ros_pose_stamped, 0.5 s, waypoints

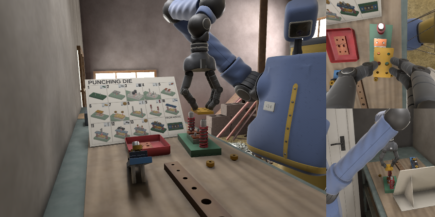R 562 -9 172, 0 1 -100, -95 33 0, 30, tips 0 -18 177, 15 34 178, -15 34 178. Camera 1019 637 281, -43 -89 -15, -90 44 -3
pose: {position: {x: 0.5616, y: -0.0089, z: 0.1718}, orientation: {x: -0.581, y: 0.814, z: 0.004, w: 0.005}}
gripper: {position: 0.0298}
thumb: {thumb_x: 0.0000, thumb_y: -0.0178, thumb_z: 0.1766}
index: {index_x: 0.0152, index_y: 0.0344, index_z: 0.1782}
middle: {middle_x: -0.0152, middle_y: 0.0344, middle_z: 0.1784}

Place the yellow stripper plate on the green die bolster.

pose: {position: {x: 0.5560, y: -0.0332, z: 0.1189}, orientation: {x: -0.587, y: 0.810, z: 0.003, w: 0.000}}
gripper: {position: 0.0149}
thumb: {thumb_x: 0.0000, thumb_y: 0.0120, thumb_z: 0.1607}
index: {index_x: 0.0152, index_y: 0.0085, index_z: 0.1702}
middle: {middle_x: -0.0152, middle_y: 0.0085, middle_z: 0.1704}
